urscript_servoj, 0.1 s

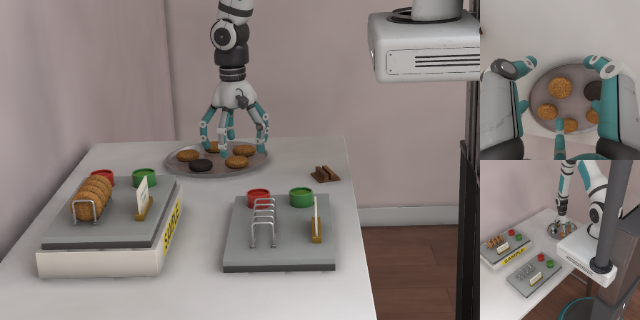R joints 19 43 119 1 18 15, 464 -138 66, -1 1 -100, 82 -58 -1, 123, tips 0 -69 147, 67 -21 147, 41 56 147, -41 56 147, -66 -21 147. Torso joints 856. Base. Camera 234 1607 617, 12 -94 -32, -99 -11 -6
servoj([0.3317, 0.7561, 2.0851, 0.0179, 0.3075, 0.2690])
rq_move(57)
set_thumb([0.000, -0.069, 0.147])
set_index([0.067, -0.021, 0.147])
set_middle([0.041, 0.056, 0.147])
set_ring([-0.041, 0.056, 0.147])
set_little([-0.066, -0.021, 0.147])
set_torso([0.856])
set_base([0.000, 0.000, 0.0000])

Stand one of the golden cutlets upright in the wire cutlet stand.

servoj([0.3378, 0.7570, 2.0847, 0.0104, 0.2974, 0.2854])
rq_move(56)
set_thumb([0.000, -0.070, 0.147])
set_ring([-0.042, 0.057, 0.147])
set_little([-0.067, -0.021, 0.147])
set_base([0.000, 0.000, -0.0001])
